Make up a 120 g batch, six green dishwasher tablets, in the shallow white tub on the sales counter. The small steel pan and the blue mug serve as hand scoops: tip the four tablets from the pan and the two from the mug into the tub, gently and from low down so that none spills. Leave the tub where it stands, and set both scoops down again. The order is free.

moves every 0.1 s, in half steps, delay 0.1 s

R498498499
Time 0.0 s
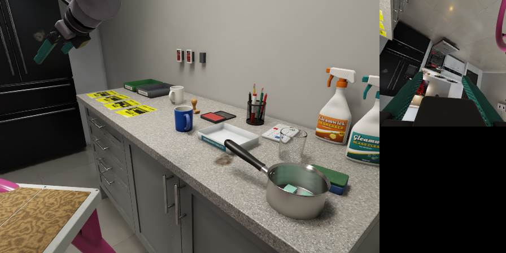C522 R404515420425551542463520409080e425426319

R513506509501498498500
R533520522503496495500
R555532536507490486500
R568540542510480473500
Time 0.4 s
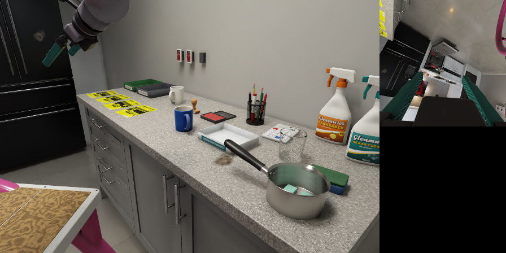C522 R409518423426553541466523409080e427427322

R572544543516474465500
R571544542519470460500
R569540540518470457500
R569540540518470457500
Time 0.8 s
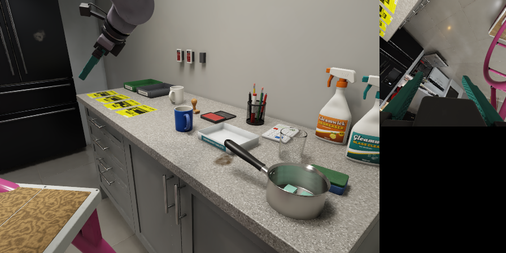C522 R425527433434567534493539408080e434433334

R569540540520470458500
R569540540520470458500
R569538540518470457500
R569538540518470457500e503524535
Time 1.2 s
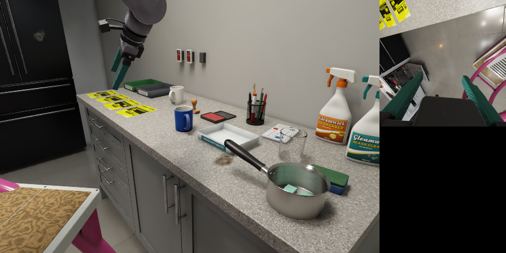C522 R440536442450581531528549417080e438438343

R571536542518470457500
R570536543518470457500
R570536543520470458500
R570536543520470458500
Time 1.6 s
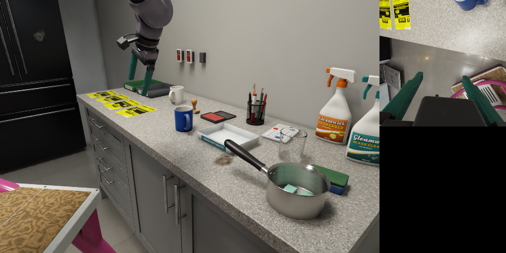C522 R456545451470589533560545434080e439444350

R570536543518470457500
R567534544518470457500
R566534545520470458500
R566536545520470458500
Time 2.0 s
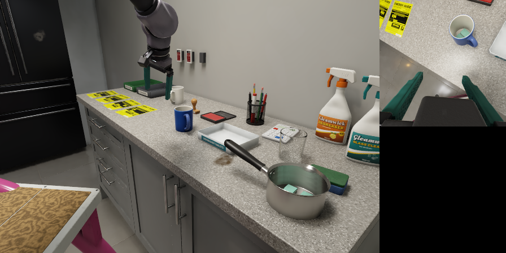C522 R472553461489591540585529456080e443449356

R566540548520470458500
R564544552519470460500
R554550552516476468500
R539554550511486479500
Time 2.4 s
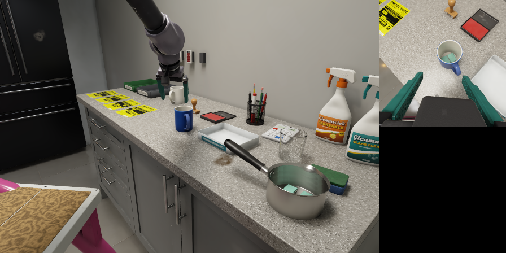C522 R486562472505586552598506480080e449457361

R522544536507494490500
R507520514
hold
R497496498501500498500
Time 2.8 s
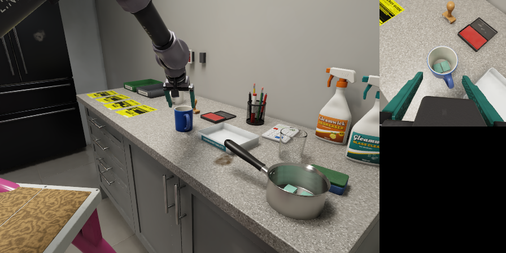C522 R491570478508583555599500485080e454465367

hold
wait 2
R497496498
R497494498
R497494498
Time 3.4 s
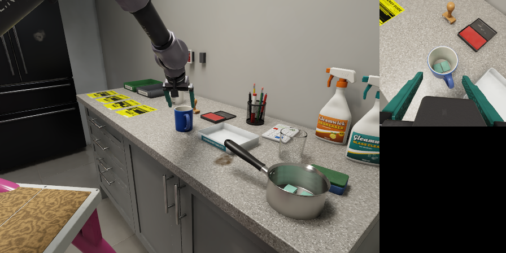C522 R490570478509583555599500485080e454465367

hold
hold
R497502501
R497522512500502500500
R500546526500504500500
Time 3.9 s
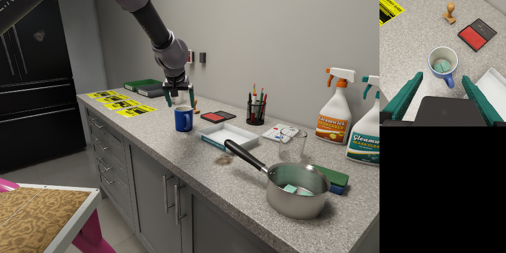C522 R490570478509583555599500485080e454465367

R502562537
R504566541
R504562541
R505554537
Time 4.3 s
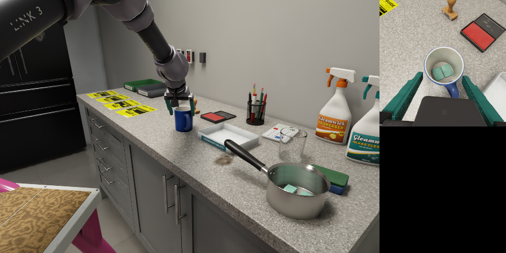C522 R491582486509583555599500483080e454477375

R503542528
R501530520
R501514510
hold
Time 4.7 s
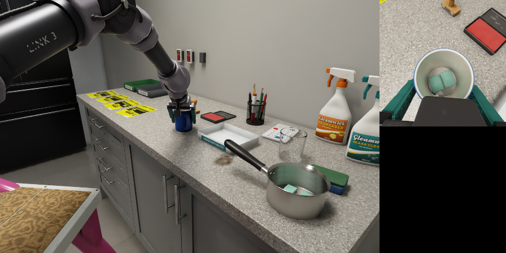C522 R492592492509583555599500483080e455488380

R498496499
hold
R498496499500500500460
R499496497500500500460
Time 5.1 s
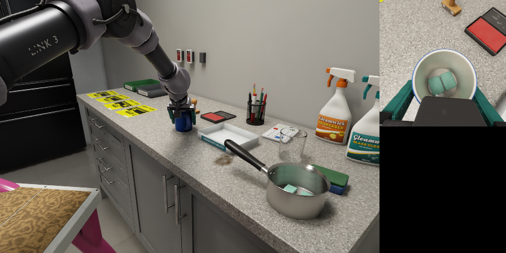C522 R492593493509583555599500483080e455489381

R499496497500500500460
R498496499
R498496499500500500490
R497496498500500500490
R497496498500500500490
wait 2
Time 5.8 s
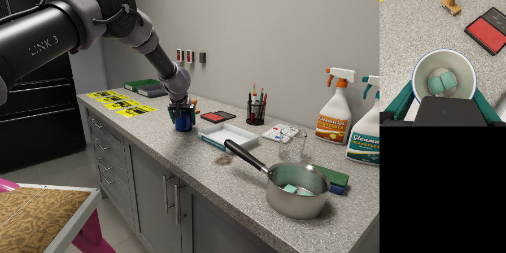C522 R492593493509583555599500483077e455489381

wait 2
R498470499
R502442497500498500500e490468489
R519418489501490498500
R538418479500480500500
R555440471500472500500
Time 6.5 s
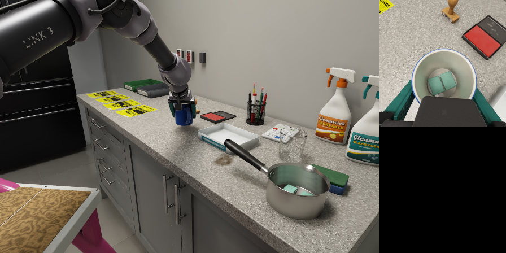C522 R494583492508583555599500486077e455484378

R560466467500466500500
R563486465500462500500
R563488465501462498500
R561492466500464493500
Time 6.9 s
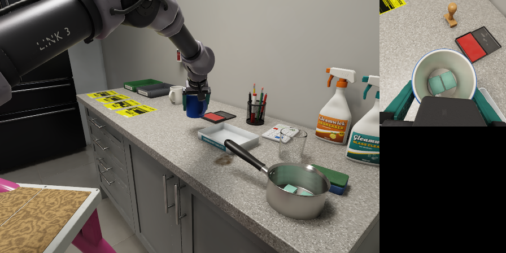C522 R506575486495583555599499510077e471485370

R560492467497464486500
R556494470495466482500
R555494471494470480500
R552496472494472477500
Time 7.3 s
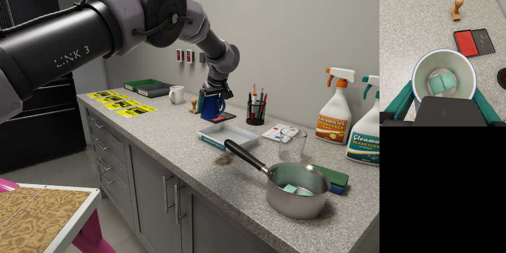C522 R519575479488585551593492537077e481492366

R553496470492472476500
R552498472490472475500
R550496475489474473500
R548498474487476472500
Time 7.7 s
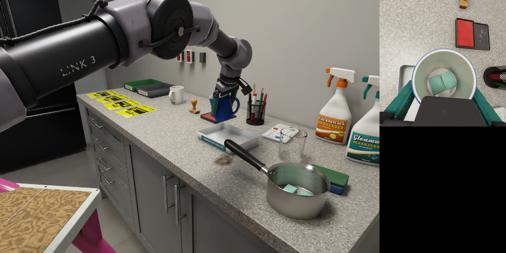C522 R530575474492589544582481554077e483497366

R546496473487478472500
R548496474485480471500
R550496475486482470500
R547496476488486468500
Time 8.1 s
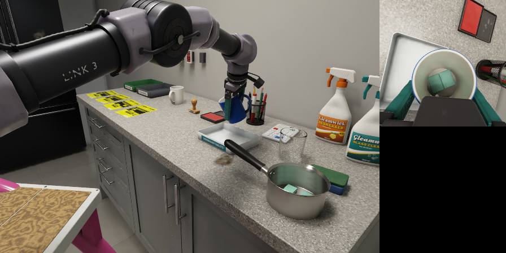C522 R542575468505594533564471571077e483501368

R547494476489492469500
R539494480493496474500
R533496483495498478500
R517492489497498486500
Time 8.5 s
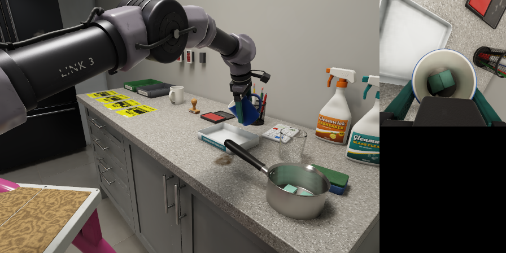C522 R552576463523594526551465578077e481499369

hold
hold
hold
R501496498499500487500
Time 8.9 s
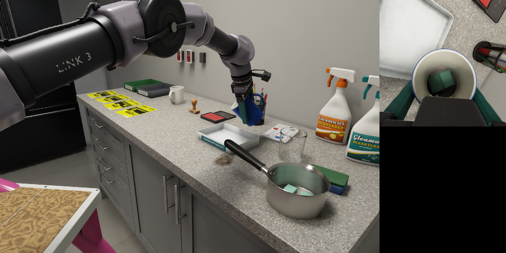C522 R555575462528592525549463579077e480497369

R504498498498500475500
R503498499498500467500
R502498497495502463500
R502500497495502461500
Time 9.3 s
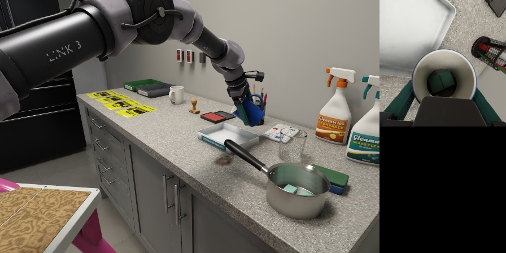C522 R556576462545586523541457580077e475493371

R501500498495500461500e421496544
R499502497495500461500
R496502499495500461500
R494504498495500461500
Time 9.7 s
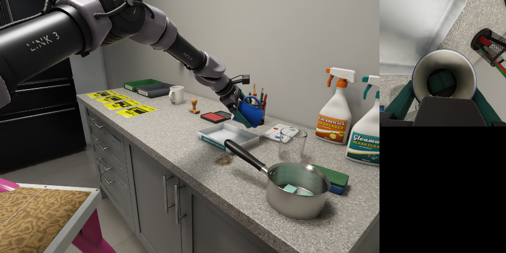C522 R557578462567571520528450582077e459491380

R494504498496500459500
R492502497496500459500
R489500498494500458500
R488490500495502461500
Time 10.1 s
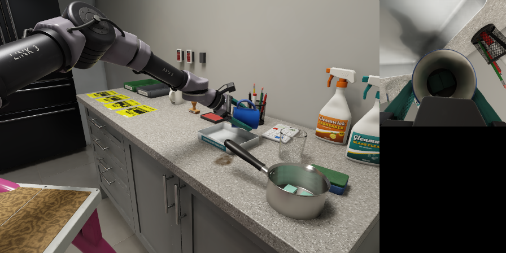C522 R556580461585550518513448584077e440502390

R487484501495502463500
R488482500496500466500
R486486500496500469500
R488488500497500472500
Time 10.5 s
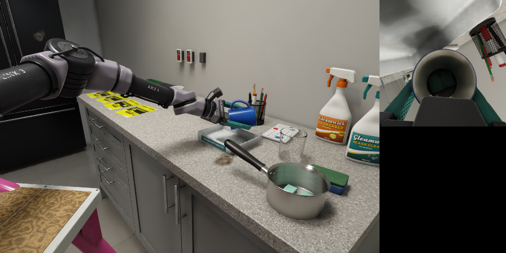C522 R554578462595528516500449586077e424520396

R488490500496500476500
R491490499499500480500
R491488499499500483500
R491490499498500484500
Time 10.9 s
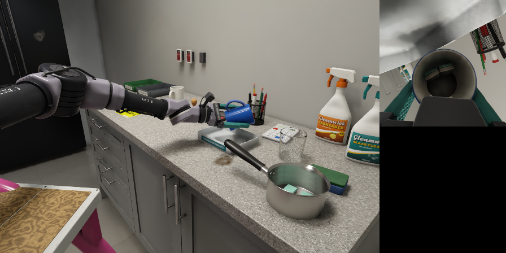C522 R552576462598514516493451587077e417533397

R491490499498500484500
R492490497498500484500
R491490499499500487500
R493492500498500492500
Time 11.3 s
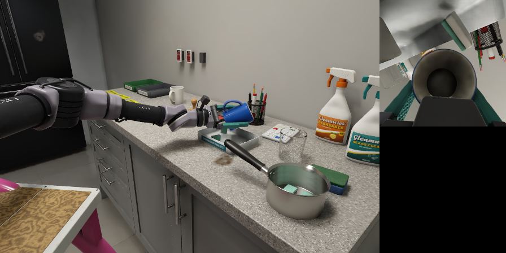C522 R550575462599502516487454588077e414541396

hold
hold
hold
hold
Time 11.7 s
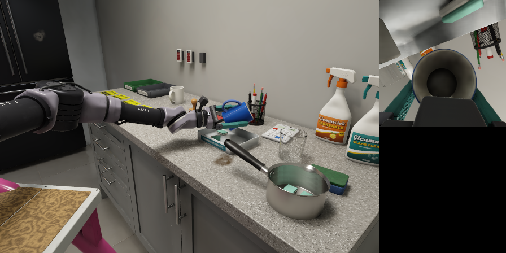C522 R550575463599500516486455588077e414543396

R494478501502500508500
R488462504504500519500
R475466510507500533500
R468486512509500542500
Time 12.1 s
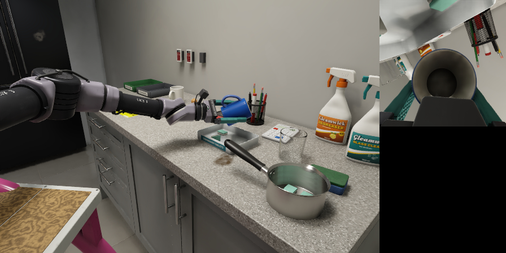C522 R549571463599506516489453587077e413535397

R462496518513498546500
R458502520519498548500
R454502523524498547500
R455504521525498545500
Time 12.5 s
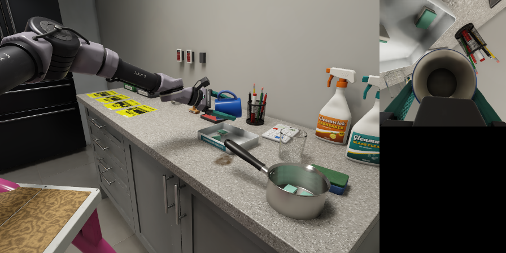C522 R540571468590539520508441581077e417509395

R458504520528502545500
R458502520531504544500
R457502522532506542500
R456502519530508541500
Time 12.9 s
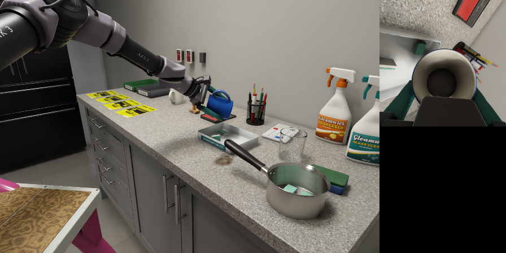C522 R531572473574561530530431566077e426490389

R456504519528510542500
R457502518528512542500
R457502518526514544500
R456502519526516544500
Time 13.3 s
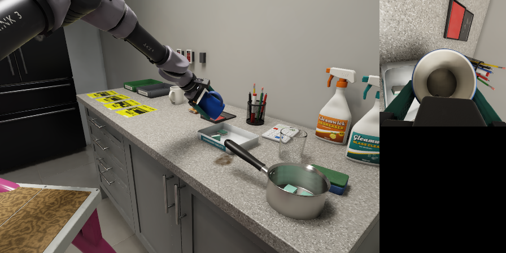C522 R522573478556573539556432548077e437481383

R459502519525518545500
R456502519524518544500
R457500518522520543500
R455502518519522544500
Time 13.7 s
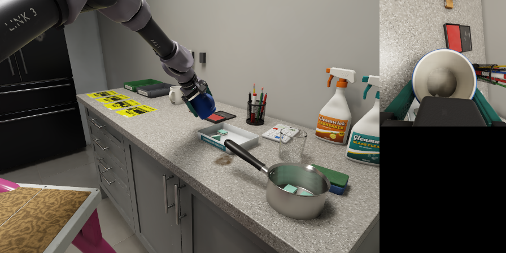C522 R512574483536580547581447527077e449477377

R457502518516522544500
R459504516515522546500
R459504516514524545500
R457508518510526543500
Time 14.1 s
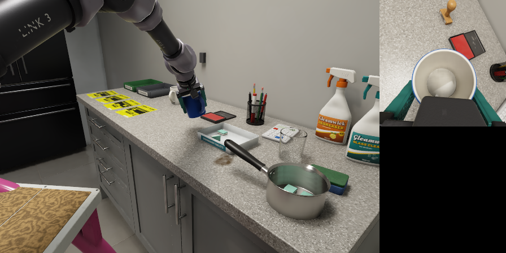C522 R504575487518583553597475507077e458478373

R452522521509528537500
R450538522506530528500
R461554515503522514500
R478560507502510504500
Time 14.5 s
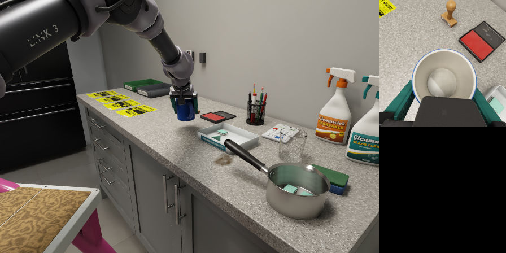C522 R495580492508583555599498488077e459483375

R493552500
R497536498
R499516497500500500500
hold
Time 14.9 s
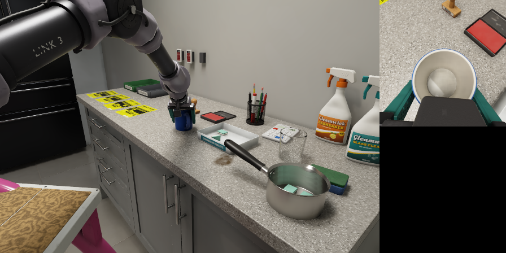C522 R492593493509583555599500483077e459489379

hold
R497494498
R497496498500500500510
hold
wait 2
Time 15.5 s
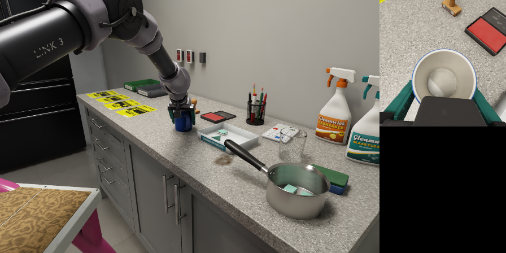C522 R492593493509583555599500483077e459490379

hold
R498498499
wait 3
R497474483
R494450465e489442476
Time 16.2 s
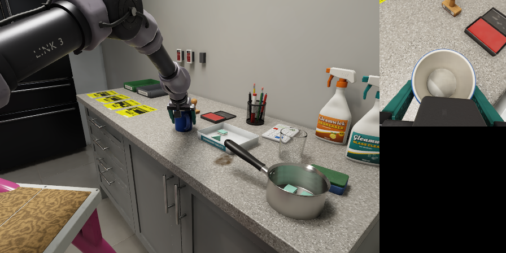C522 R492593493509583555599500483080e459490379

R491426451e486420462
R488418445e489414455
R497416436498504499500e490412446
R503424426497508501500e490416443
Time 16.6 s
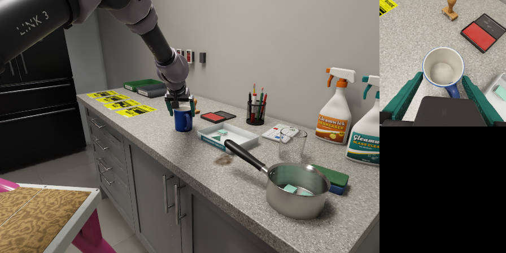C522 R491579484509583556599500483080e457474372

R520440415499514502500e488424442
R536456409499522502500
R544468404496528502500
R546472404495532504500
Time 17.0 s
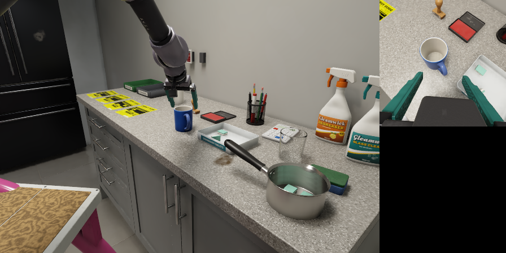C522 R495566466515583554596501473080e454457359

R547474402498534503500
R547474402498536503500
R546476401496536502500
R547478402496536502500
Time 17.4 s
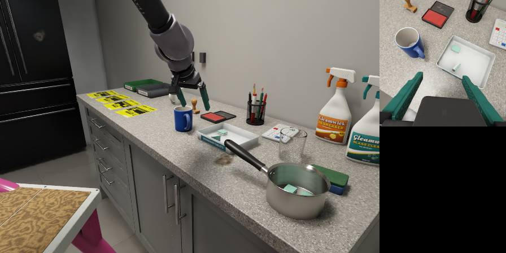C522 R505561445525584547586503450080e448447351

R547482402496534502500
R547484399496534502500
R546488401496536502500
R547490399496536502500
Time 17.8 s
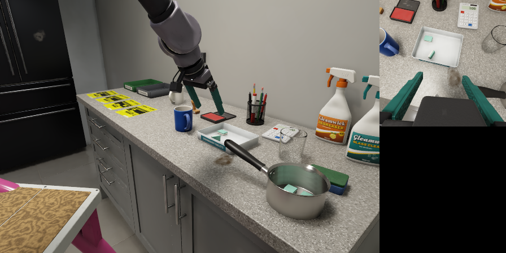C522 R515557424535586538570503429080e442441345

R547494399496534502500
R547496399496534502500
R547500399496536502500
R545504398496536502500
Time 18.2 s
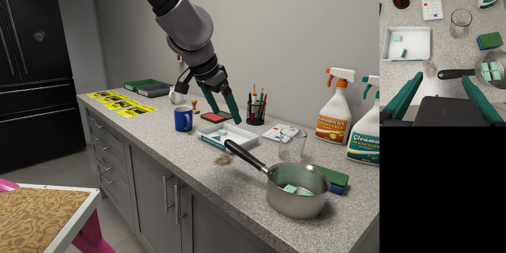C522 R526556402541587526549503413080e439438342

R544506400498534503500
R544508400498534503500
R545512398496536502500
R546516401496534502500
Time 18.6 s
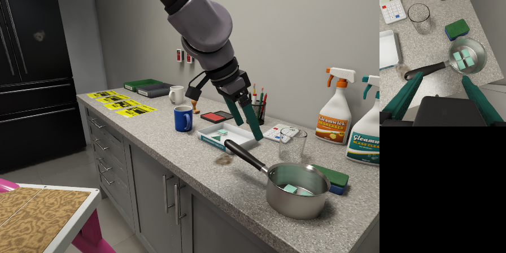C522 R536558380544589514525502403080e441438341

R548522405496530502500
R551530411497526501500
R547542432499516502500
R540546454499508502500
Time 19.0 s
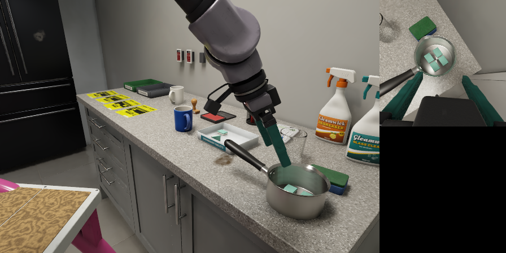C522 R546563360544590501502500400080e447441342

R524530478
hold
hold
hold
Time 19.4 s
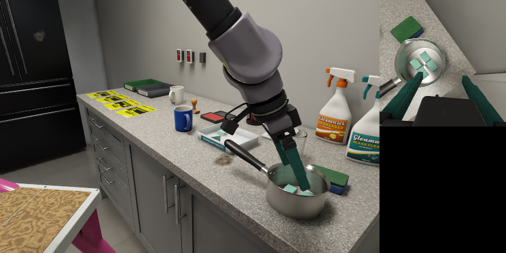C522 R552570354543590499499500400080e456445342

R497498501
hold
hold
R498498503
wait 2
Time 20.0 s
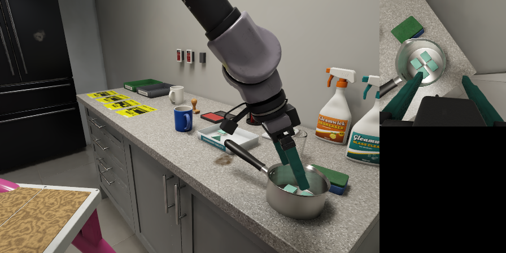C522 R552570354544590499499500400080e456445343

hold
R513520499500502500460
R528544497
R535562497
R534562499
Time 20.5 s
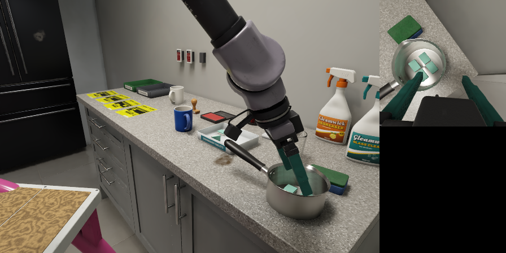C522 R554573354543590499498500400080e460448344

R532560499
R524554499
R520542499
R514530500
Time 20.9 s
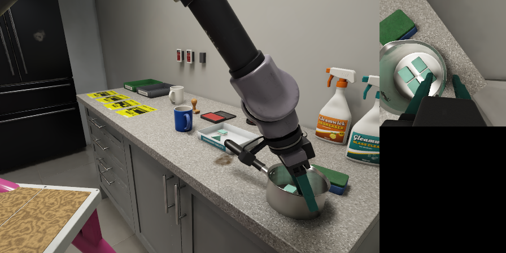C522 R562588354543590499498500400040e472457346

R507514500
R500502500
hold
hold
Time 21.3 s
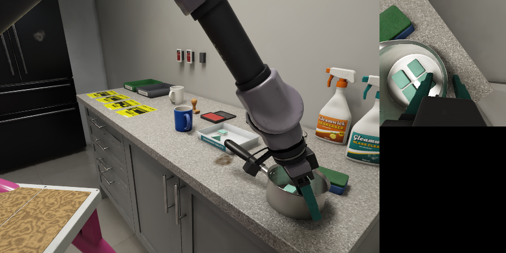C522 R564593354543590499498500400040e475460346

R498498499
hold
R499498497
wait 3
R497496501501500498460
